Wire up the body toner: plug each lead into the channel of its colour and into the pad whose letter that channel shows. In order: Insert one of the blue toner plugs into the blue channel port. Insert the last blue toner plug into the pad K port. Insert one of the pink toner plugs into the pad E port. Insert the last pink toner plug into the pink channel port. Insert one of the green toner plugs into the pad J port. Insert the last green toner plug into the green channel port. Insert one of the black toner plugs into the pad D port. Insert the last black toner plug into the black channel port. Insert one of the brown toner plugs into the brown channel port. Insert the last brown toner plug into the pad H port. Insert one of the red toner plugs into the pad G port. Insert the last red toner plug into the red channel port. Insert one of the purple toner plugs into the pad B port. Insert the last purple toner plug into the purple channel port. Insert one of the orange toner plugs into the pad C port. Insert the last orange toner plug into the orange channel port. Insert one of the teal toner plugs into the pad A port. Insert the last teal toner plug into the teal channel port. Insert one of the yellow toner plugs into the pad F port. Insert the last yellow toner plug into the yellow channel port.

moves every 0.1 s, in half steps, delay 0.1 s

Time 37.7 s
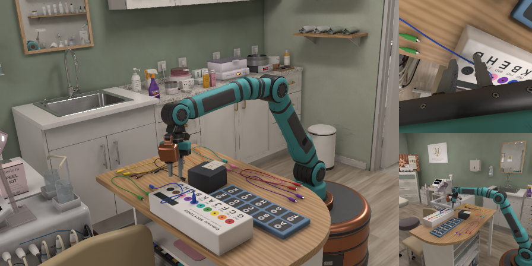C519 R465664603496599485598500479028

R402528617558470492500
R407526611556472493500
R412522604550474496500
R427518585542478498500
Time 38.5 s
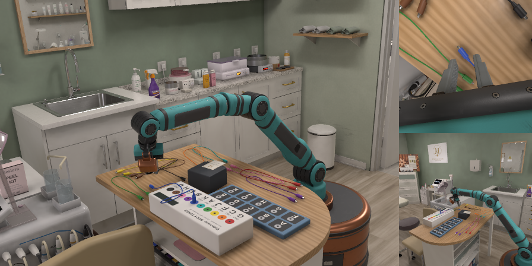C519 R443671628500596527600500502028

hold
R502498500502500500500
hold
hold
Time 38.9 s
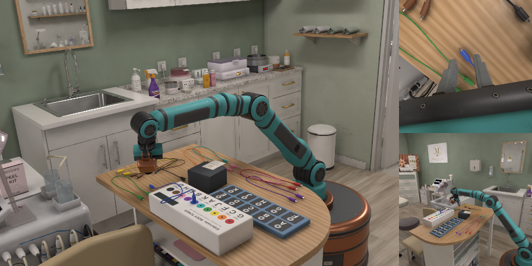C519 R443671629499596528600500503028

R504496500
R504504500508498500500
R504518500522498501500
R504542498538496503500
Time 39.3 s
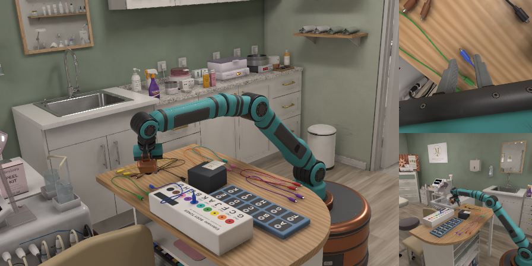C519 R443671629499595530600500503028

R502564498548494504500
R502572498544494504500
R502568500532496501500
R502552502
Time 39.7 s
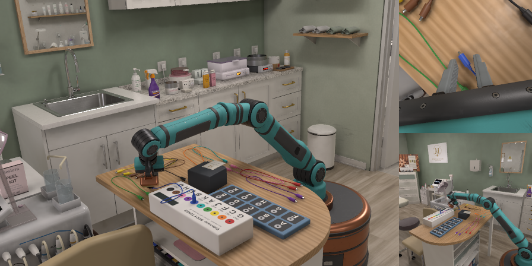C519 R443682628497585552600500506028

R504532502
R504516500
hold
hold
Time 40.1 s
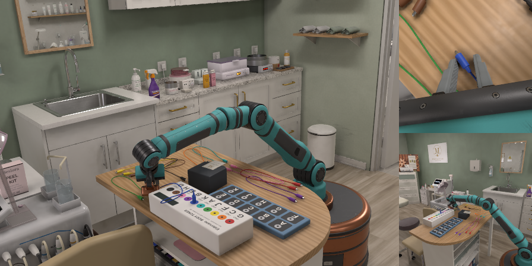C519 R443687629497583555600500506028

R502498500500500500472
hold
hold
hold
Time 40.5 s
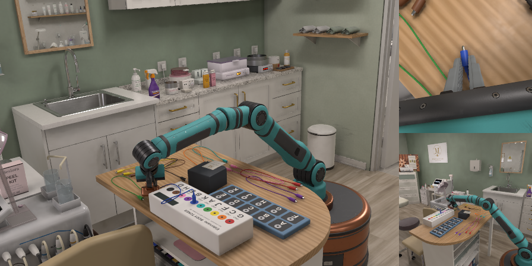C519 R443687629497583555600500506011

R502496500
R502482500
R502464500
R502438502
R502422502
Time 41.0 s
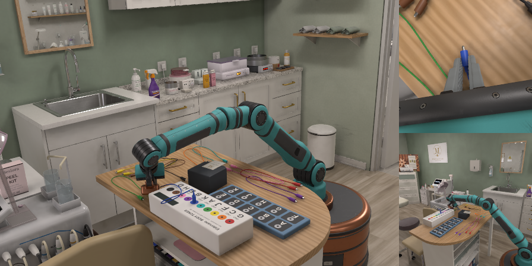C519 R443683628497584555600500506011

R502432502
hold
R502482500
hold
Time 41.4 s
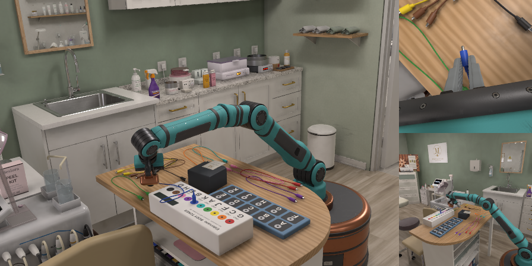C519 R443675629497584555600500506011

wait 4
R504496500
hold
hold
R502468500496502502500
R506438498490508501500
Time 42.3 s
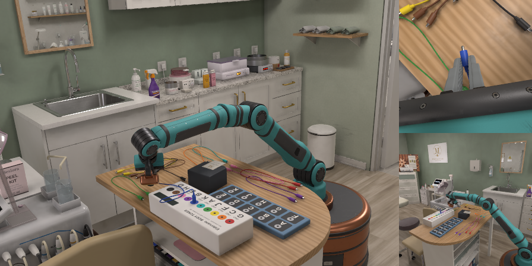C519 R443675628497583555600500506011

R531410492476518501500
R561404485464528500500
R599420475450536503500
R626442469442542507500
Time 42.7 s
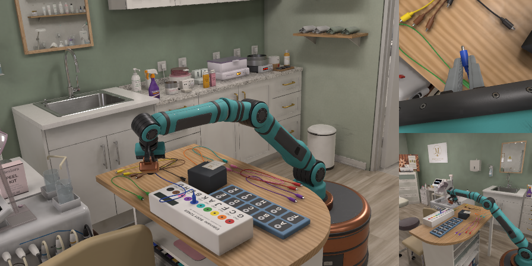C519 R448663627501590544600500497011

R642466464436546510500
R649480461435548513500
R651488459436548517500
R650490459437548522500
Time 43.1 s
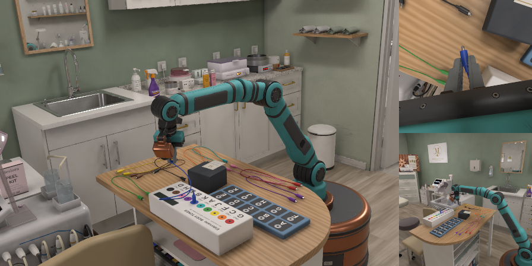C519 R468657621503599513596501473011

R649490461439548526500
R645490465441548530500
R643488466443548533500
R642488467445548537500
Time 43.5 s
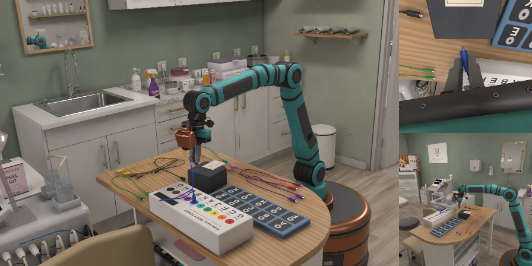C519 R494656615485597480584501446011

R641488469448546541500
R636490471449546543500
R622498477457542542500
R605506482463536539500
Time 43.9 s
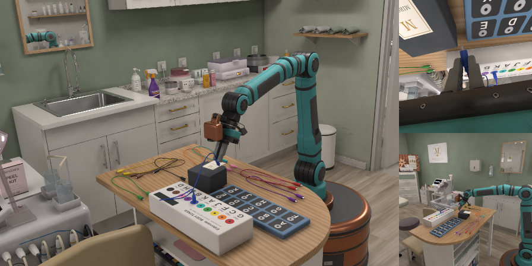C519 R514655610457582463567501426011

R590514484471532535500
R575530487473528533500
R563548490477526530500
R546562493481522528500
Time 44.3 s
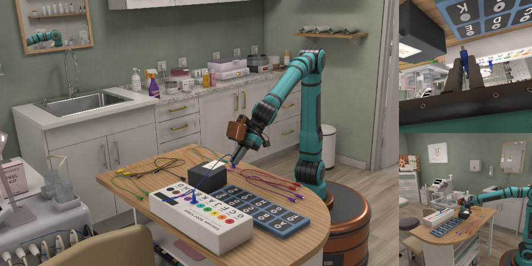C519 R526658608439569460555501417011

R529564495484516521500
R515556498490510513500
R506536501494506506500
R501516503
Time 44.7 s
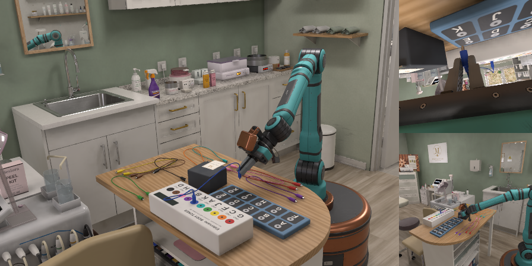C519 R531668607428558461548500412011

hold
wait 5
R498498504
hold
hold
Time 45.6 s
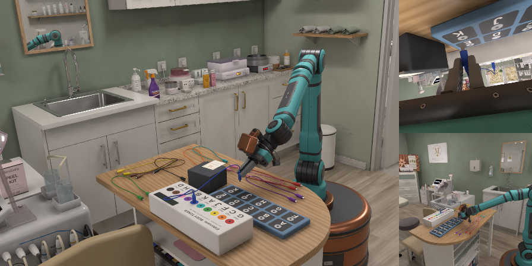C519 R530669607428558462547500412011

hold
hold
R485496494
R467498485
R450506474
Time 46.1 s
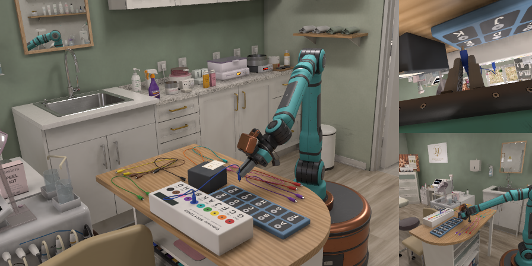C519 R530669607428558462547500412011

R445516471
R458526478
R476532490
R490532497499500502500
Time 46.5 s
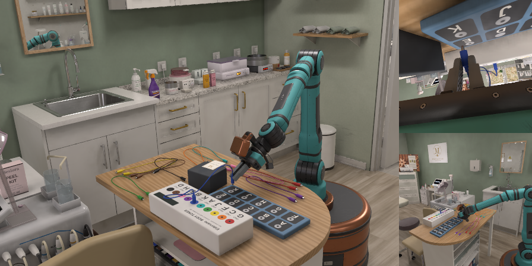C519 R522672602428558462547500412011

R499528502
R499526502
R500524500
R500522500
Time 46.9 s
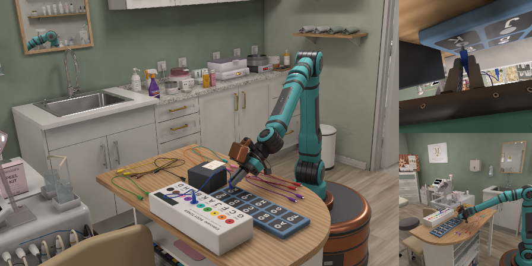C519 R521676602428557462547500412011

R499524502
hold
hold
hold
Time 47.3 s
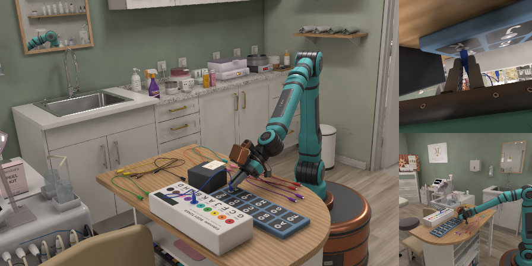C519 R521678602427556461547500412011

hold
R499504502
R499500502502500496510
R499498502502500496508
hold
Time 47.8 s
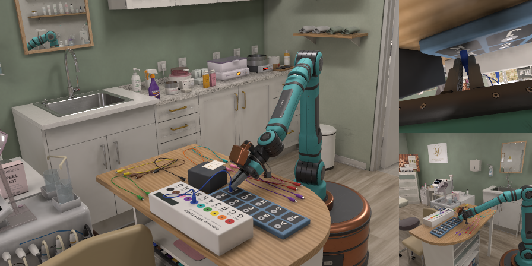C519 R521679602427557461547500412021

hold
R504490505
R518474509501496498500
R532454517503490495500
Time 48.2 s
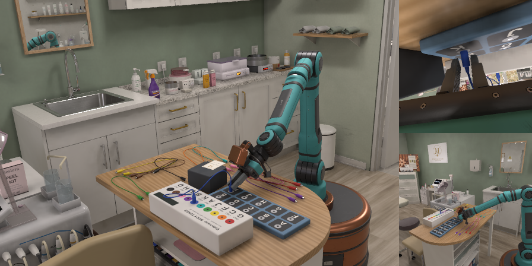C519 R521679602428558462547500412019

R538438518507482490500
R533434514510474485500
R524436507512468484500
R520438503513464482509
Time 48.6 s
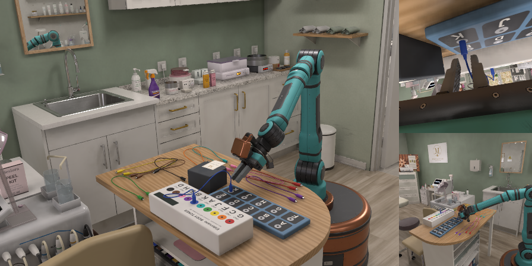C519 R526670604435563458555501416019

R517438504515462481500
R515440504517458481500
R515442504520456480500
R513444507522450479500
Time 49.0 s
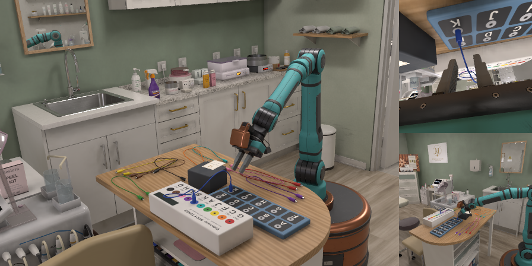C519 R528661605451573452570501429028

R514446517529440478500
R513452534535430476500
R510466552543424477500
R506484570546420480500
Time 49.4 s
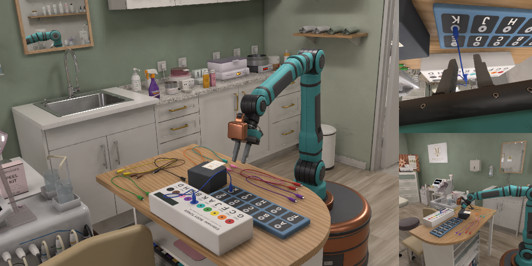C519 R530654607471583452586502450028

R503506589551420486500
R498522604552420491500
R495536613553420497500
R491542617553420503500
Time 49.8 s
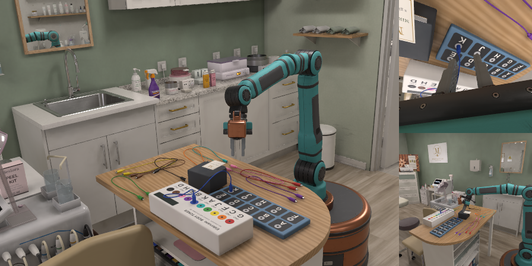C519 R530654621498596471600501496028

R487546622552420509500
R485546621553420514500
R479546623551422520500
R479542620548422526500
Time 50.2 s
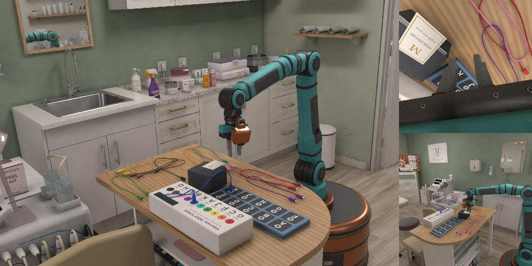C519 R529660636501600494594501533028

R477540613543426530500
R479536602538432530500
R481530584529444528500
R485522563522456523500
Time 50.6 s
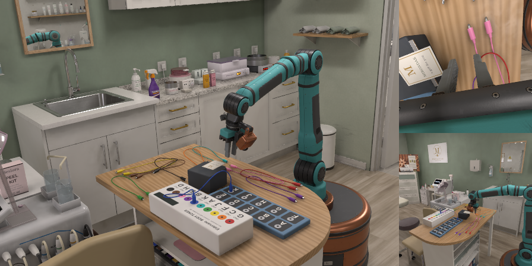C519 R525668655483597516571501571028

R490512539
hold
hold
hold
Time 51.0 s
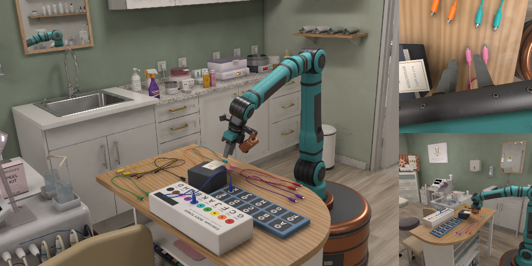C519 R523670661473594519559500581028

hold
hold
hold
R503498500
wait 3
R503516500509494513500
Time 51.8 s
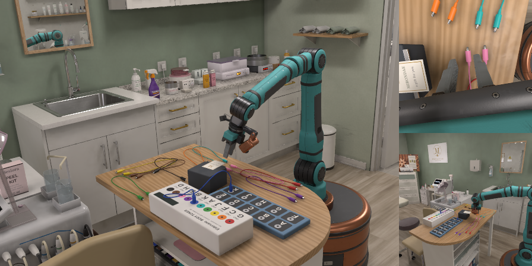C519 R523670661472594520559500581028

R503534500518490524500
R504560499526486536500
R503574498525484539500
R503576498520488530500
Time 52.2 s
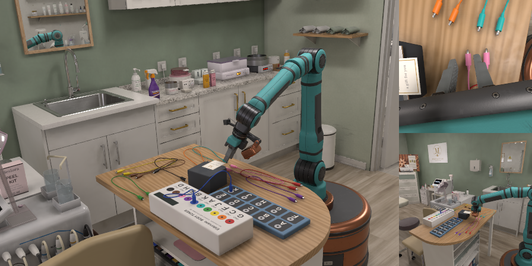C519 R524677661458586528554500584028

R503566498512492518500
R503544501
R501526502
R501510502
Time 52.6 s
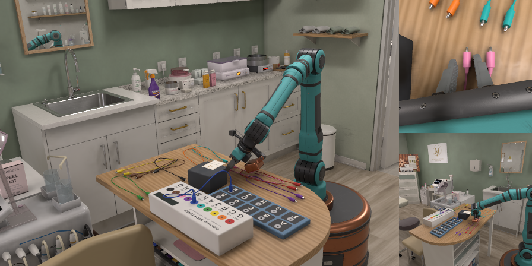C519 R524686661450581531551499586028

hold
hold
R501500502500500500472
hold
hold
